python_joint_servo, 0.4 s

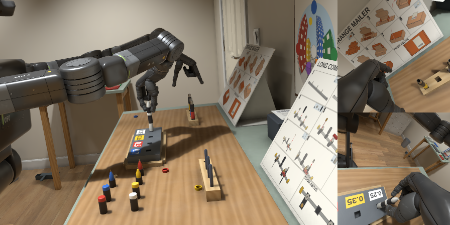R joints 99 -5 -79 44 122 -96 -81, 494 97 122, 0 0 -100, -71 71 0, 12, tips 15 28 124, 15 66 126, 6 44 74, -10 40 66, -22 40 59. L joints 97 53 -74 67 76 -70 13, 644 417 140, 0 0 -100, -100 0 0, 71, tips 16 12 123, 16 -104 124, 6 -44 74, -10 -40 66, -22 -39 60. Torso joints 231. Base. Camera 581 -996 371, -2 97 -24, 100 0 -10
right.servo_j([1.726, -0.080, -1.375, 0.766, 2.121, -1.673, -1.419])
right.gripper.move(0.012)
right.move_thumb(0.015, 0.028, 0.124)
right.move_index(0.015, 0.066, 0.126)
right.move_middle(0.006, 0.044, 0.074)
right.move_ring(-0.010, 0.040, 0.066)
right.move_little(-0.022, 0.040, 0.059)
left.servo_j([1.692, 0.933, -1.291, 1.170, 1.320, -1.219, 0.224])
left.gripper.move(0.071)
left.move_thumb(0.016, 0.012, 0.123)
left.move_index(0.016, -0.104, 0.124)
left.move_middle(0.006, -0.044, 0.074)
left.move_ring(-0.010, -0.040, 0.066)
left.move_little(-0.022, -0.039, 0.060)
torso.move(0.231)
base.move(0.000, 0.000, 0.000)

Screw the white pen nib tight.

right.servo_j([1.741, -0.036, -1.430, 0.838, 2.167, -1.587, -1.350])
right.gripper.move(0.003)
right.move_thumb(0.015, 0.033, 0.124)
right.move_index(0.016, 0.058, 0.125)
left.servo_j([1.689, 0.933, -1.291, 1.169, 1.320, -1.217, 0.223])
left.move_thumb(0.015, 0.012, 0.123)
left.move_index(0.015, -0.105, 0.124)
left.move_little(-0.021, -0.039, 0.059)
